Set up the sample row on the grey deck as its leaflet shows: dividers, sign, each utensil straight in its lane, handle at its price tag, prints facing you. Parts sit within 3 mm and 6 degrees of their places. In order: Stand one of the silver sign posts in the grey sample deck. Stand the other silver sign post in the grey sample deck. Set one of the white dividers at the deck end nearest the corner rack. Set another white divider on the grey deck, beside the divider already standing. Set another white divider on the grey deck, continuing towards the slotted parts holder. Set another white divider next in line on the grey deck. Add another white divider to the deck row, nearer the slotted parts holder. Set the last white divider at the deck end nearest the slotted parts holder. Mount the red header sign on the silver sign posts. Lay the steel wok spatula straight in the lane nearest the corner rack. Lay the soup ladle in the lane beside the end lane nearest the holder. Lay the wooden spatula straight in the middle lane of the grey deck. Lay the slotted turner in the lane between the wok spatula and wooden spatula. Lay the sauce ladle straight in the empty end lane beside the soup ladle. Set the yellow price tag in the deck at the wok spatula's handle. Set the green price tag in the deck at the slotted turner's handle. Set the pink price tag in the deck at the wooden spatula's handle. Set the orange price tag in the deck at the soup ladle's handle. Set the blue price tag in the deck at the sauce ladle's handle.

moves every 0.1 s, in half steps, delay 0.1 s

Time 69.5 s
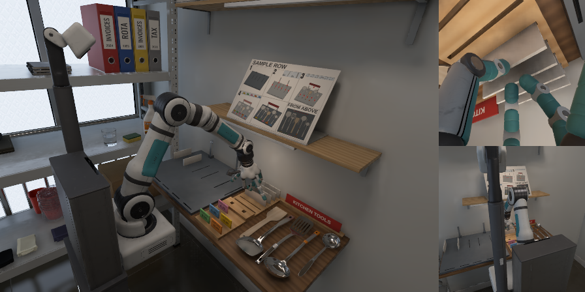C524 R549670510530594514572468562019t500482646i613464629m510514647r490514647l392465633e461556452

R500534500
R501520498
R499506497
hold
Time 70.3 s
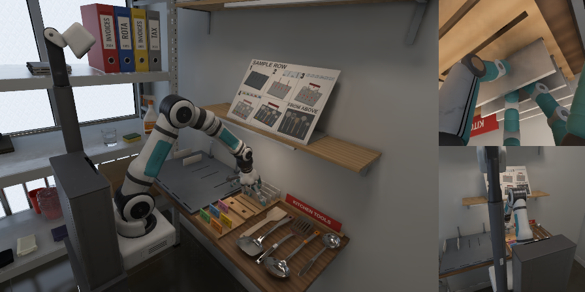C524 R549676511530594514571468562013t500485647i613464629m508511647r492511647l392465633e463558453

Rt500505500m497495500r503495500
Rt500505500m497496500r503496500
Rt500499500m495494502r503496501
Rt500506497i499500501m495495496r505495496
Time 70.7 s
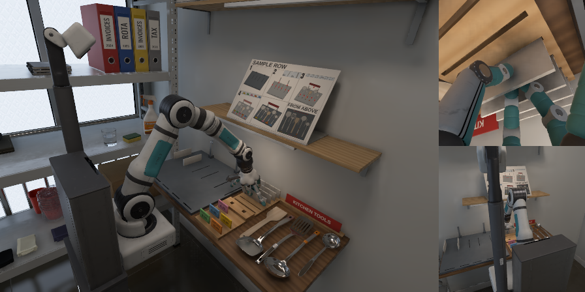C524 R549676511530594514571468562006t500489647i613464629m507508648r493508648l392465633e463558453

Rt500512492i496501503m492490490r508490491l499500499
Rt500517489i494502505m490488486r510488488l503501502
Ri494502505l505501504
Rt500513491i494502505l504501503
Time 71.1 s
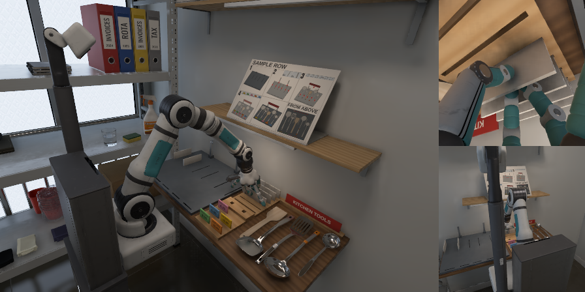C524 R549676510530594514572468562002t500492645i608465633m506507647r494507647l396466637e463558453

Rt500513492i494502505l502501502
Ri494502504
Ri494502504m490488490
R499494497i494502504l501500500
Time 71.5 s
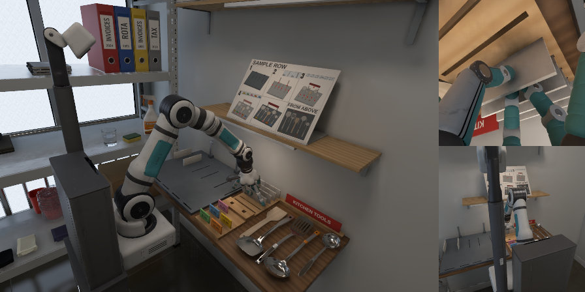C524 R549676510530594514572468562002t500492645i602467638m506507647r494507646l400467640e463558453

R494480494i493502504
R482464495l502501501
R453462502499496502500l505502503
R426472514498494503500i497501501l506502503
